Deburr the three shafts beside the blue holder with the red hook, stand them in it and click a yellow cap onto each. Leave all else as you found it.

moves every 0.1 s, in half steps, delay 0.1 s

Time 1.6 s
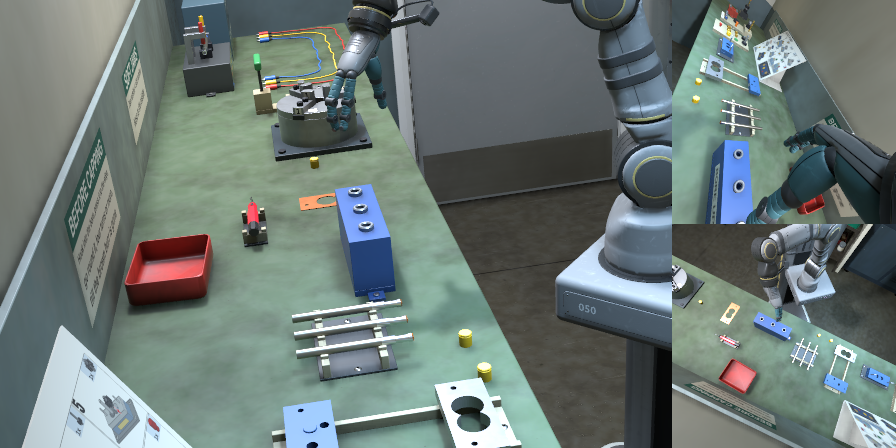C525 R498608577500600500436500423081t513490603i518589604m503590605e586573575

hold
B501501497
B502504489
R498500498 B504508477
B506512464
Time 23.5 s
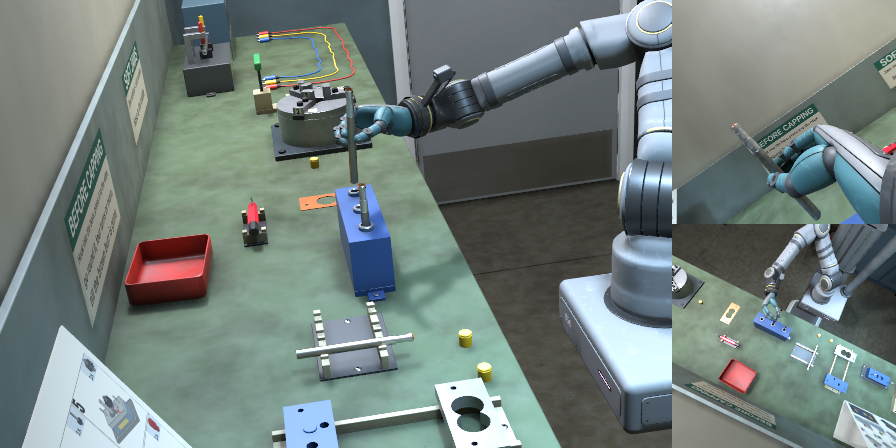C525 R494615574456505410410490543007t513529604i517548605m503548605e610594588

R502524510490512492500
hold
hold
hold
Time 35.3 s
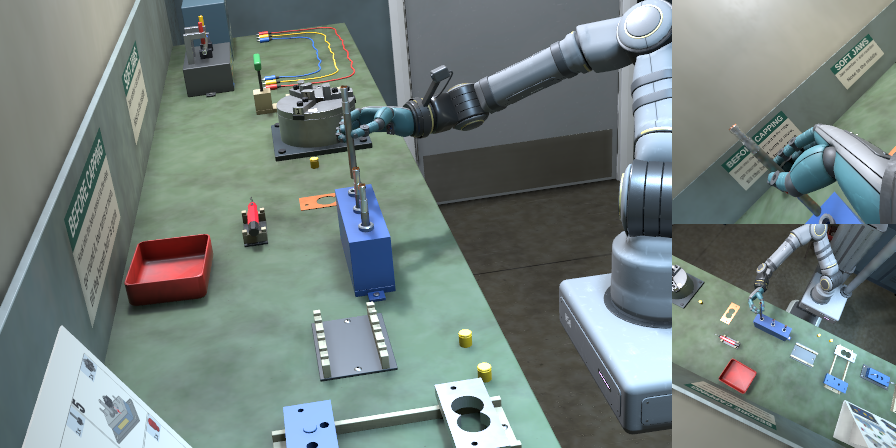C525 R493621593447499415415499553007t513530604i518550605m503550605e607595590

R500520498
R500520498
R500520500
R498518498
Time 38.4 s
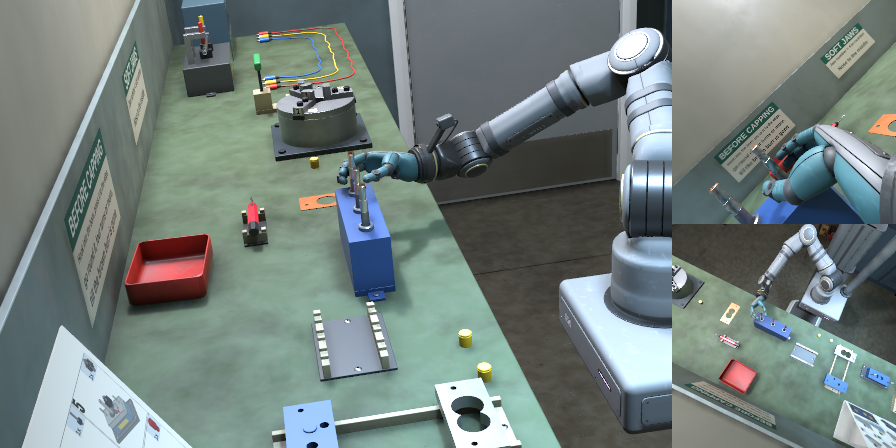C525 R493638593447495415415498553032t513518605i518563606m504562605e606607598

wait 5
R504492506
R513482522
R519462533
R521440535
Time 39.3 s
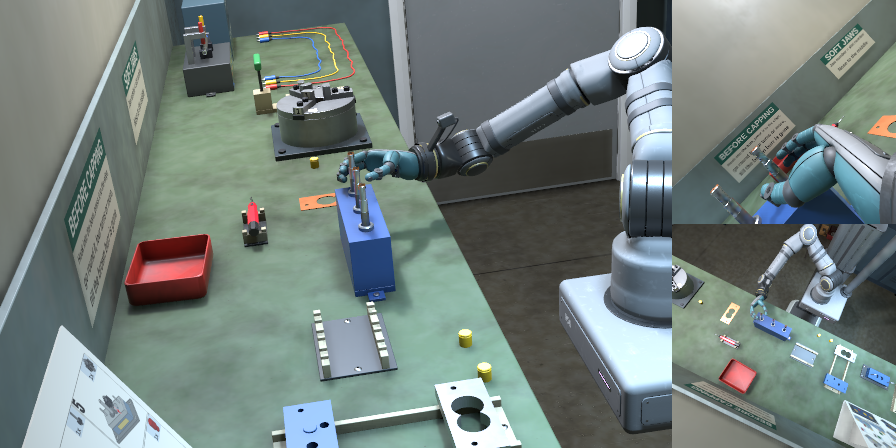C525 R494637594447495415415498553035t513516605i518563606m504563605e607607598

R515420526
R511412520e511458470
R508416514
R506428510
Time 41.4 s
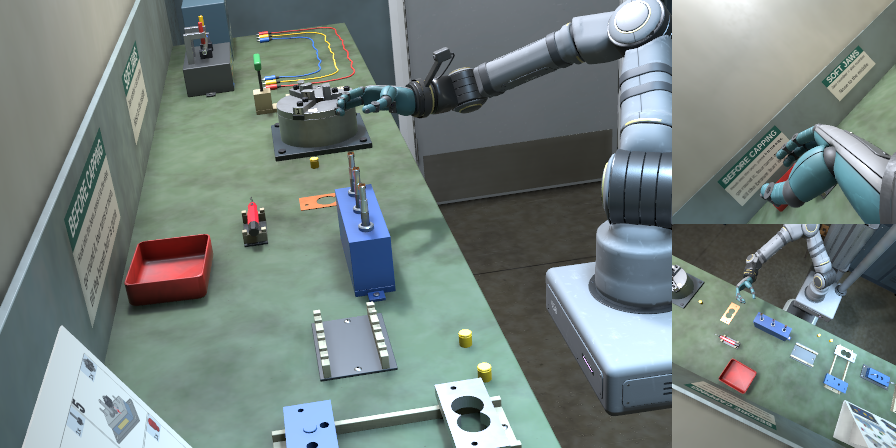C525 R494616614447495415415498553035t513516605i518563606m504563605e606596600

B509455500
B507468500
R500498496
hold
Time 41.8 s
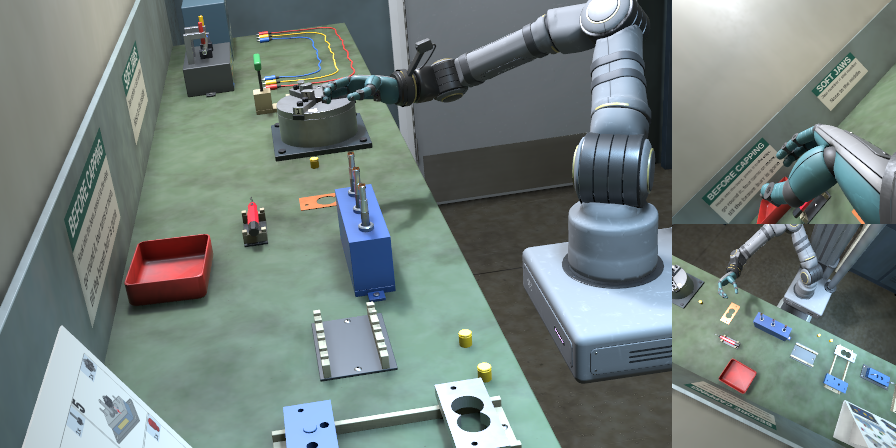C525 R489617631447494415415499553035t513516605i518563606m504563605e601596619

hold
hold
hold
hold
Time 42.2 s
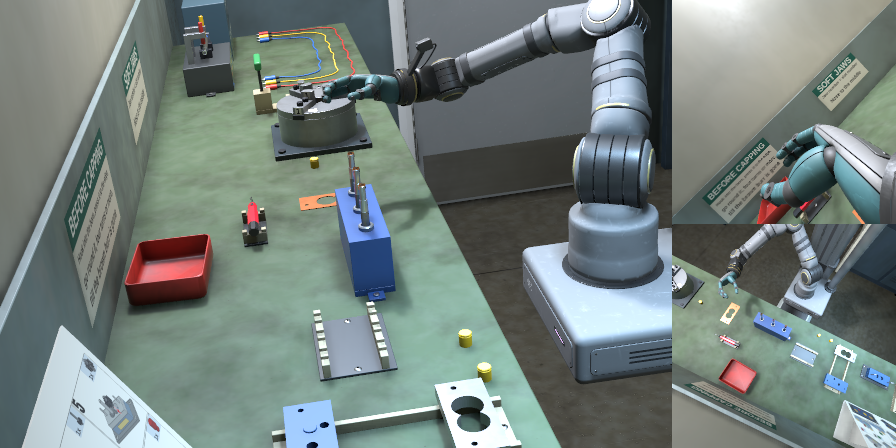C525 R490616630447494415415499553035t513516605i518563606m504563605e601596619

hold
R484510496516496497500
R466522489534490491500
R445536482554484486500
R433546476567478482500
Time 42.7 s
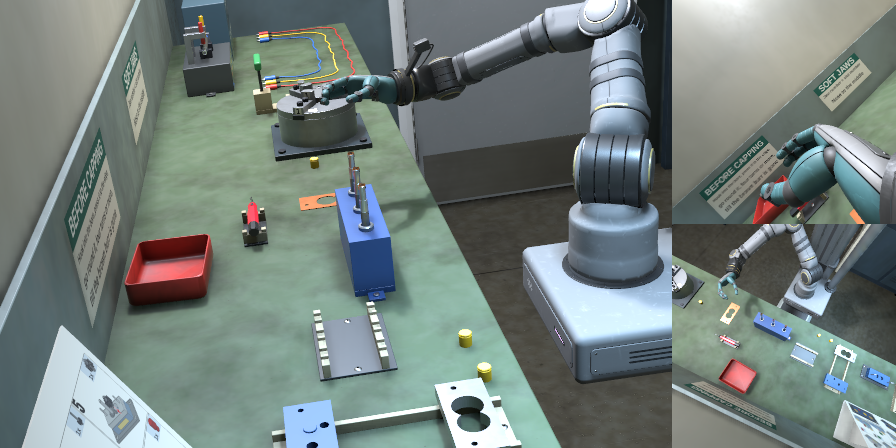C525 R488618629449501414414496551035t513516605i518563606m504563605e598595619

R425550474575476480500
R423552472579476480500
R421552472581476481500
R421552470581476481500
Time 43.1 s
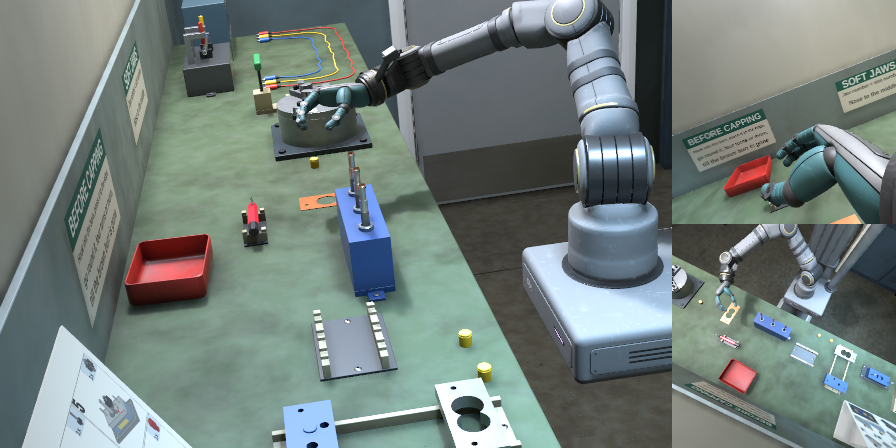C525 R477627625462540416407488536035t513516605i518563606m504563605e585593619

R421554468581476481500
R421554466581478481500
R423556466581478481500t499500500
R423556466581476481500
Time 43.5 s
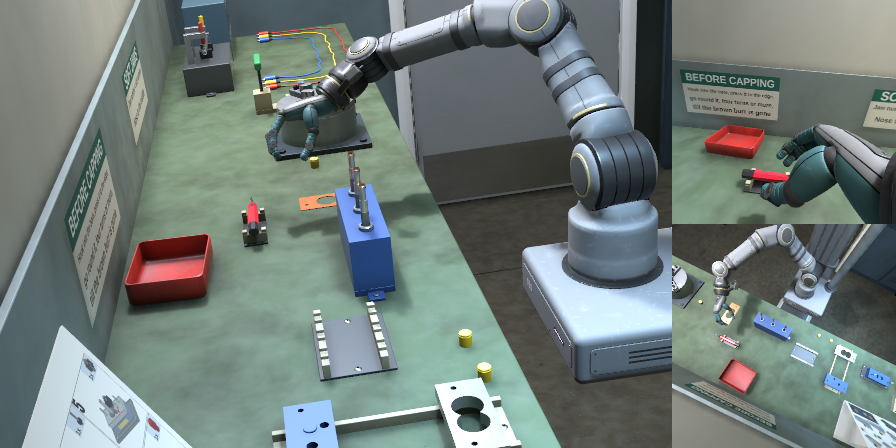C525 R465638621479577440402486516035t513516605i518563606m504563605e569592614

R427554466577476480500
R431550468573478482500
R441544472562482486500
R453536477550486490500
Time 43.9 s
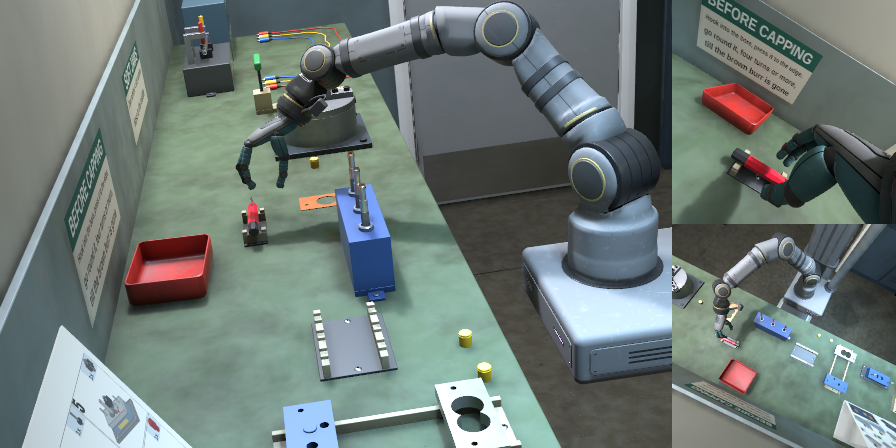C525 R453648616495597477400494497035t512515605i518563606m504563605e555592605

R470524485532492493500
R486512492516496497500
hold
hold
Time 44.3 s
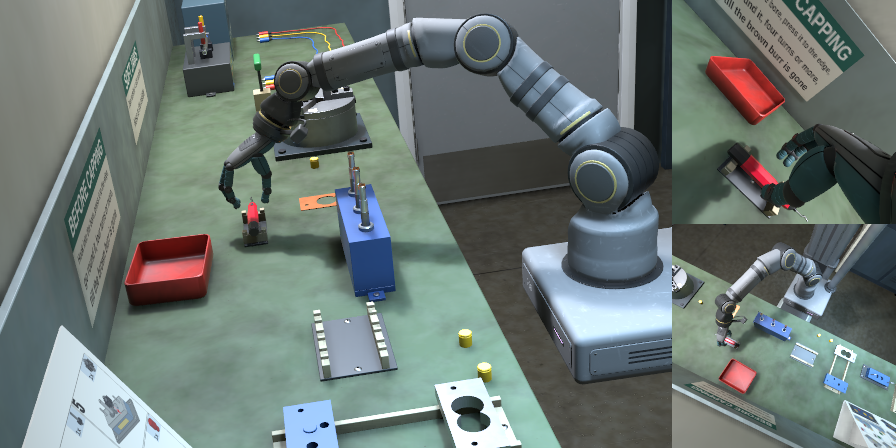C525 R447653614500600500400500490035t512515605i518563606m504563605e548594599

R500500500
hold
R500506500t500507500i500494500m500495500
R500518498
R500532496t500506500i500493500m500494500
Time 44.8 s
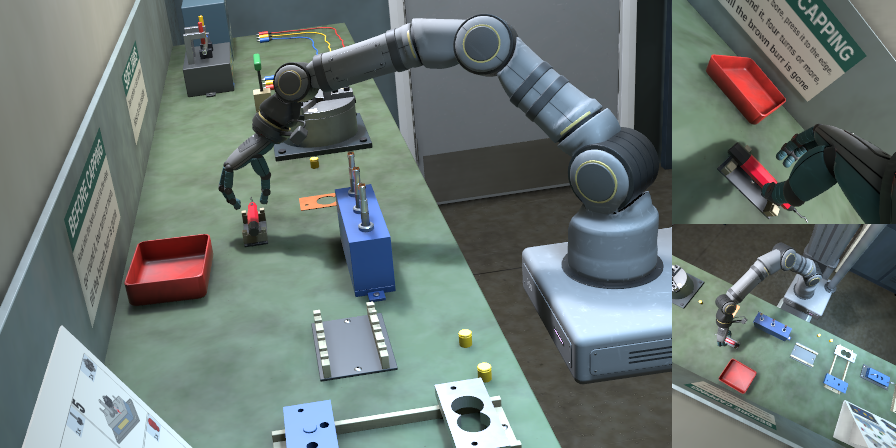C525 R447653614500600500400500490029t512519605i518560606m504560606e547594599

R500538498t500506500i500493500m500494500
R500534498t500505500i500493500m500494500
R502524500t500506500i500493500m500494500
R500514500i500496500m500494500
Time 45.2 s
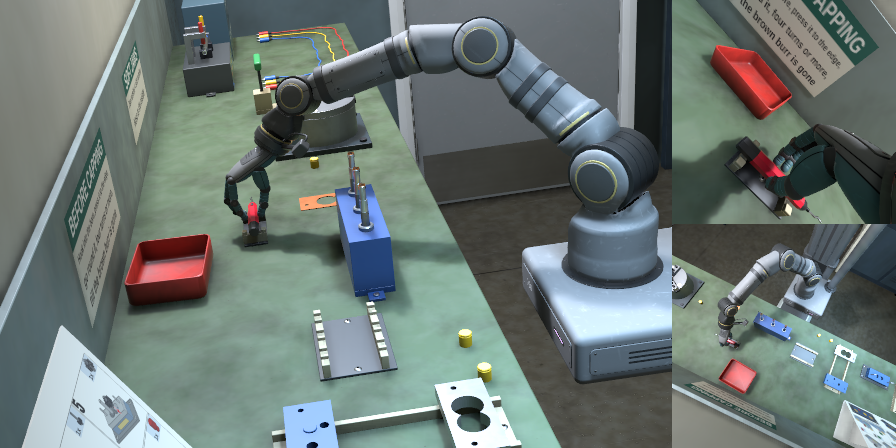C525 R447659613500600500400500490015t512525605i518552606m504553606e547595600

Rt501505498i500495498m500499499
Rt501512496i499492497m500497498
Rt502518494i499488496m500496498
Rt502519494i499488496m500495498
hold
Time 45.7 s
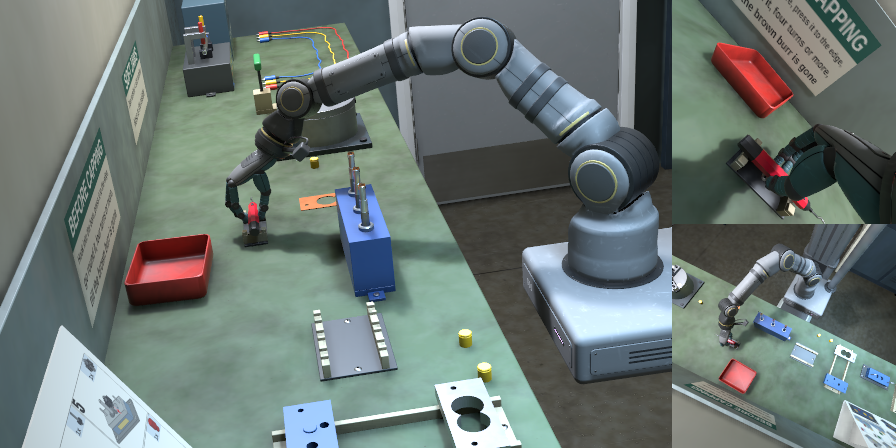C525 R447660613500600500400500490013t512526605i518551606m503552605e547595600

hold
R504478496496502500500i499487495
R508450492492502500500
R523416477478504501500
R539396461464506503500
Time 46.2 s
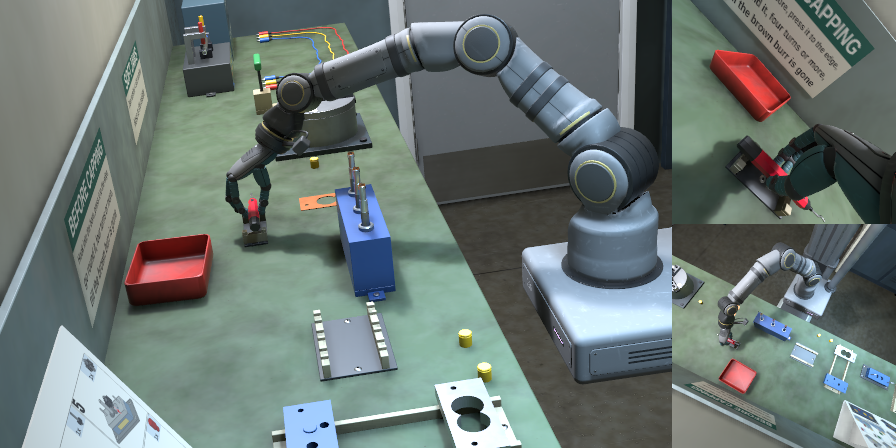C525 R448655613500600497400500491013t512526605i518551606m503552605e548594600

R556384446448508502500
R564378436440510504500
R568374430434510504500
R570374428432510504500
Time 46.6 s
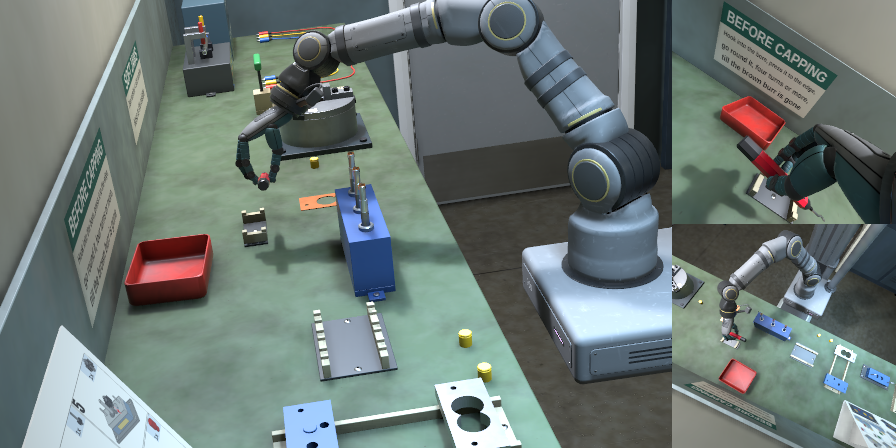C525 R456637603497595470400496497013t512526605i518551606m503552605e557587600

R574378424430510504500
R579386420426510506500e583456463
R585400413420512505500e584454441
R591416405414512505500
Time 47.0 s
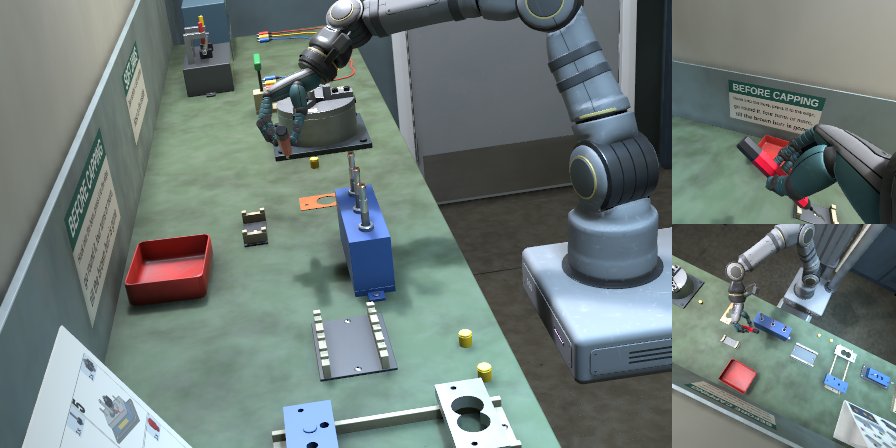C525 R471614588491572432400493506013t512526605i518551606m503552605e574577593

R593436399410512503500
R591454399410514505500
R585468407414514505500
R577474416424514508500
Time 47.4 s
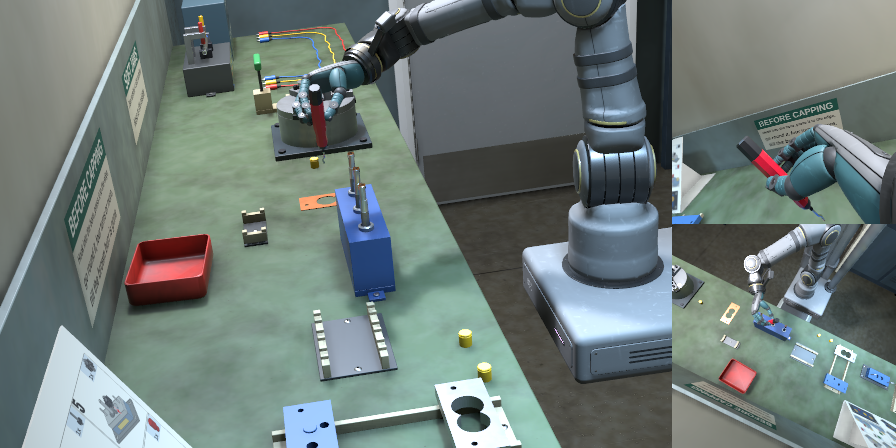C525 R484604572485536408401497515013t512526605i518551606m503552605e580571574

R564484436438510508500
R549496454454506507500
R529504473
hold
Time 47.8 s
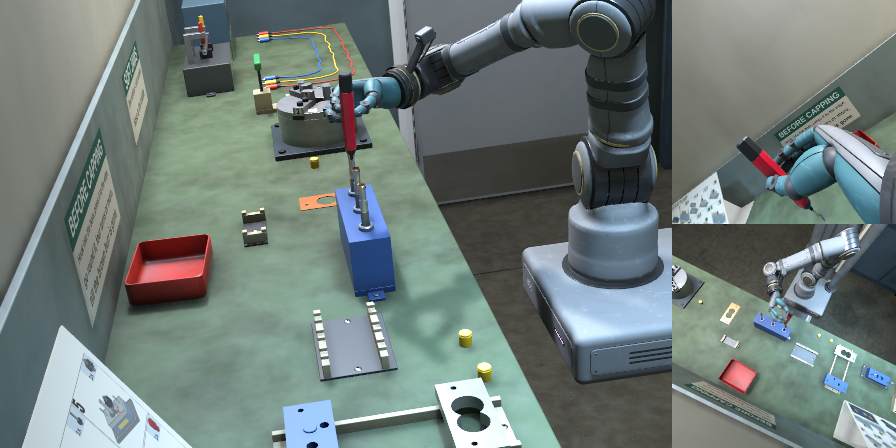C525 R494601561478503403403500522013t512526605i518550606m503552605e580574550

R502502496496500500500
hold
hold
hold
R504502504
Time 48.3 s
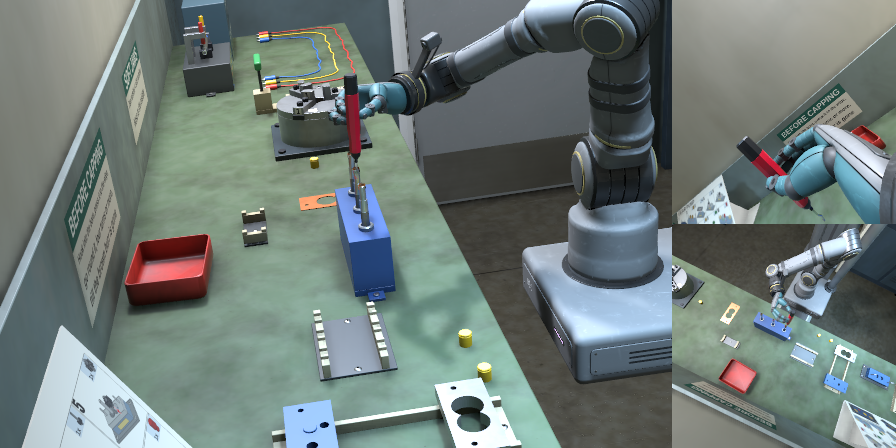C525 R495602560478500403403500522013t512526605i518550606m503552605e581575548

R510504508
R510508508
R506508504
R500506502
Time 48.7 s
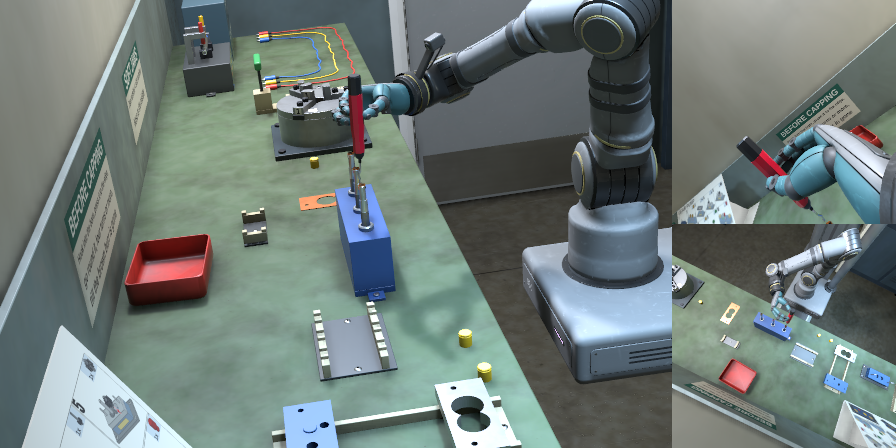C525 R497602561477500403403500523013t512526605i518550606m503552605e581575548

R498504500
Rt504518494
hold
hold
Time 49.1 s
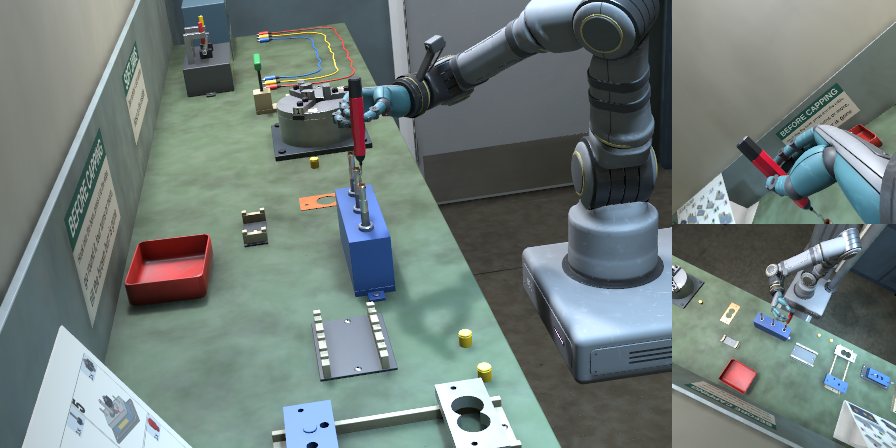C525 R497603561478500403403500522013t512526605i518551606m503552605e581574549

R498504502
R498510502
R498514502
R500516502
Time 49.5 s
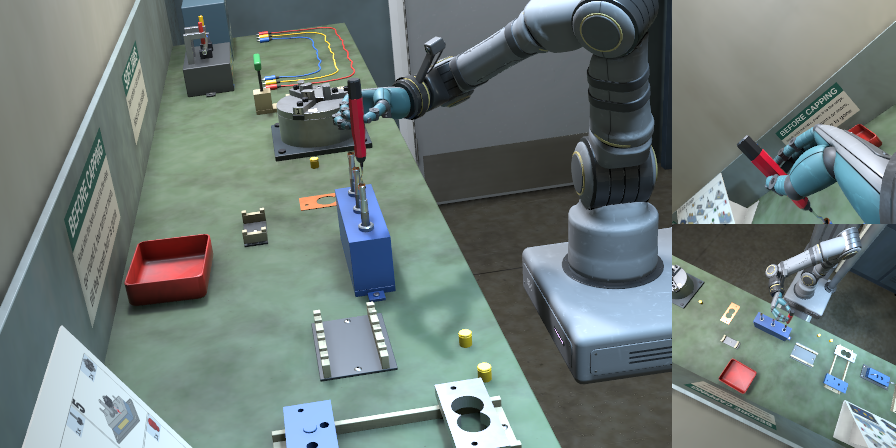C525 R497604561478500403403500522013t513526605i518551606m503552605e581574549

R500512502
hold
hold
hold
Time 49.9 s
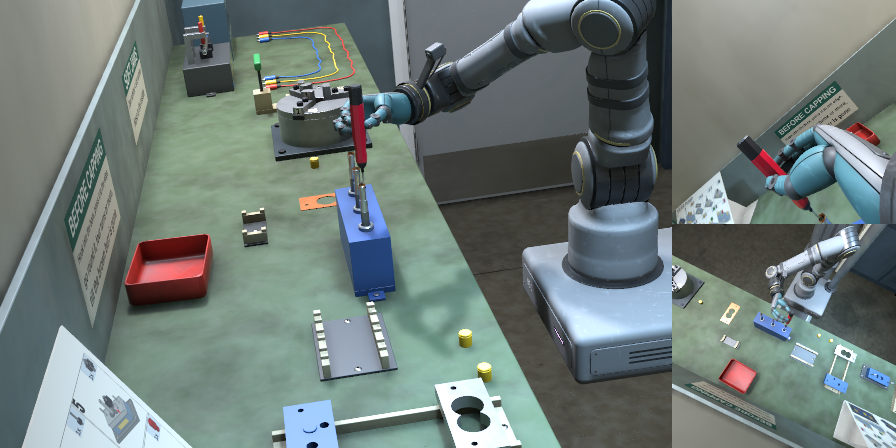C525 R497606561478500403403500522013t513526605i518551606m503552605e581574551

R488502492500496500500
R481504481500492500500
R487506472500490500500
R505504468500490500500e500504488
R521504475500490500500e501506476
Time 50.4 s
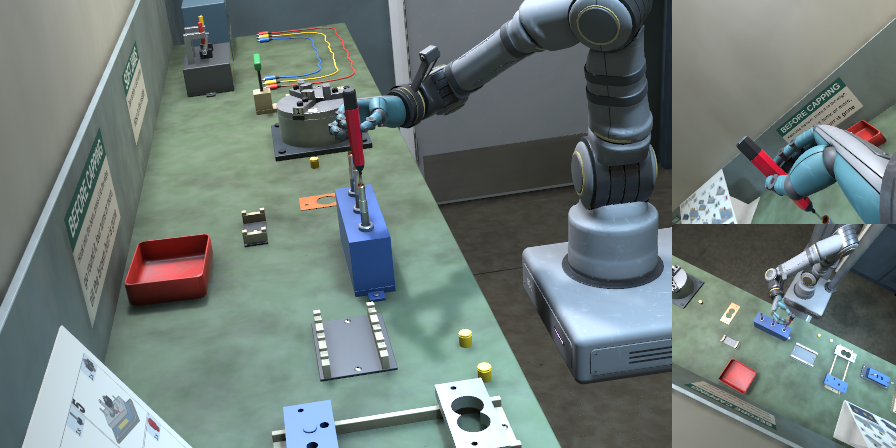C525 R495606559481500402402500519013t513525605i518551606m503551605e581573554

R528502485500490500500
R524500507500488500500
R517498525498488498500
R503498544498488498500
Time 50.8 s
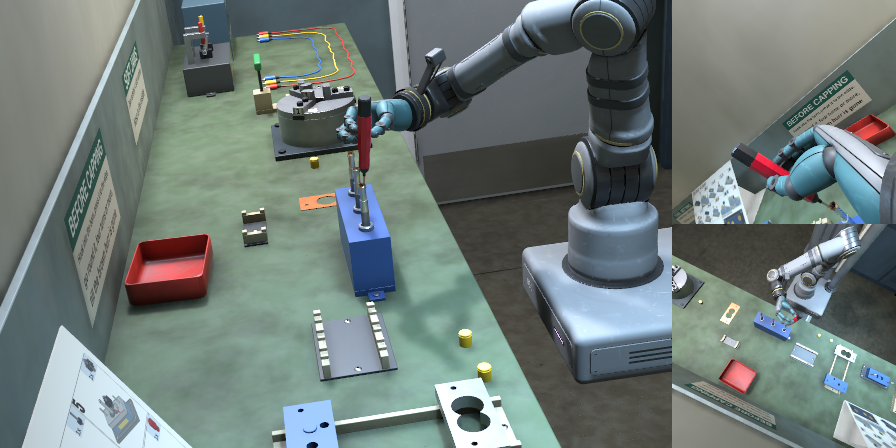C525 R499607556486500401401500514013t511526605i518550606m503553605e581574551

R490498554498488498500
R476500551500488500500
R465500543500490500500
R459502527500490500500
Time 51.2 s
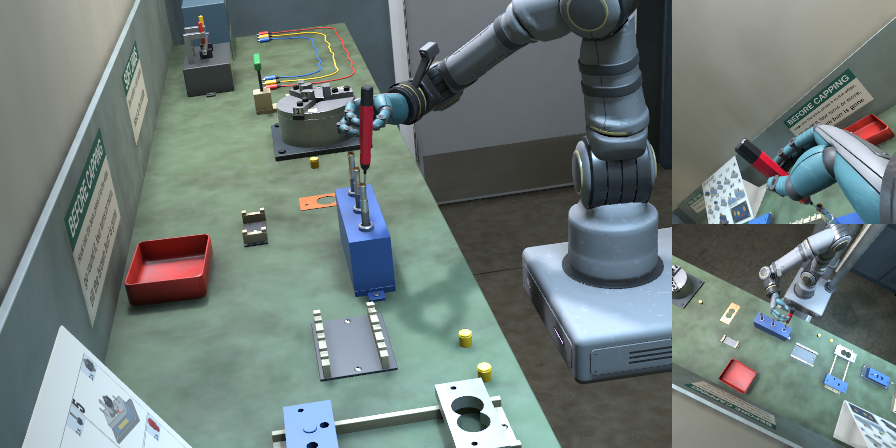C525 R499607563494499400400501506013t511526605i518550606m503553606e580571565

R458502513500490500500
R466500495500490500500
R475500481502490500500
R491498464502490500500
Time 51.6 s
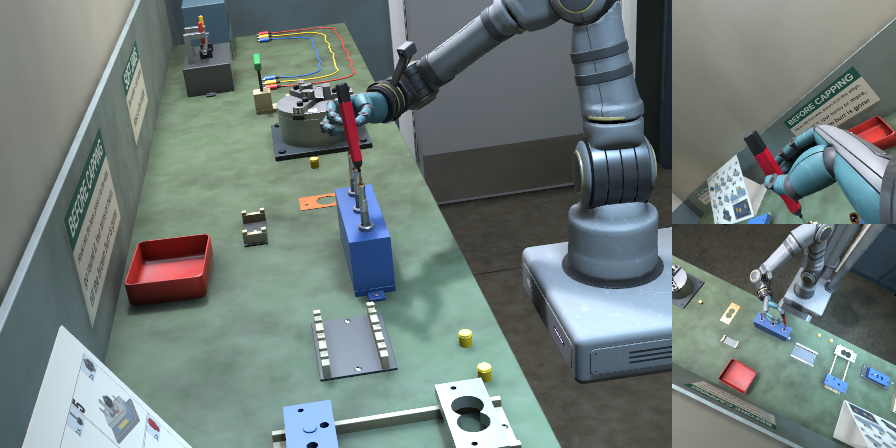C525 R493607566500499400400500500013t515525605i518551606m503550605e580572582

R506498452502490500500
R522498451500490500500t499518493m500498499
R531500457500490500500
R537502473500488500500
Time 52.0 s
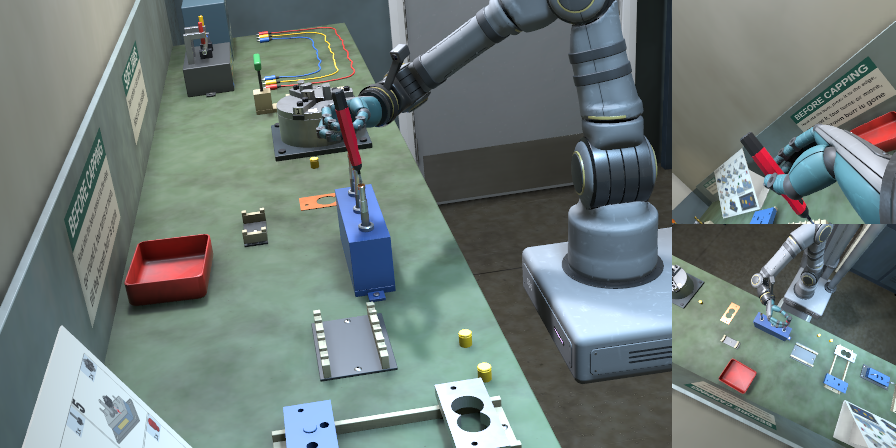C525 R493607559506500400400501494013t515526605i518551606m503550605e579572581

R536502491500488500500
R530500507500488500500
R521500519498488500500
R505498532498488500500t503517495m501494498
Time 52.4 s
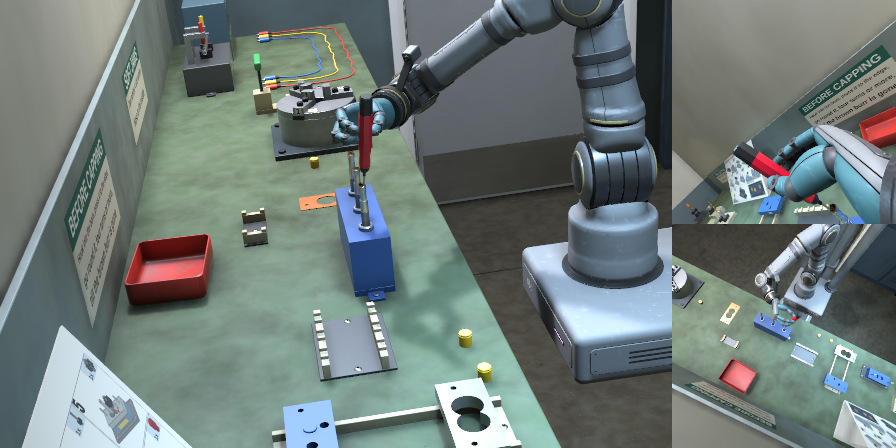C525 R499607557512500401401500488013t511526604i518551606m503553605e580571575

R489496544498488500500e501518590
R471498547500488500500
R459500545500490500500t506517494
R453502527500490500500
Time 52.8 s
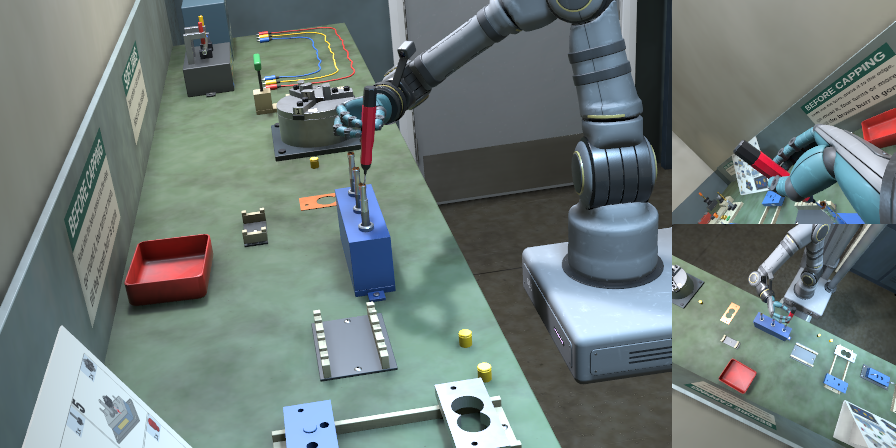C525 R499607562519500402402500481013t510526604i518551606m504553605e580574587

R454504509500490500500
R460502493500490500500
R471500483500490500500
R489498472500490500500t500518494m499497499
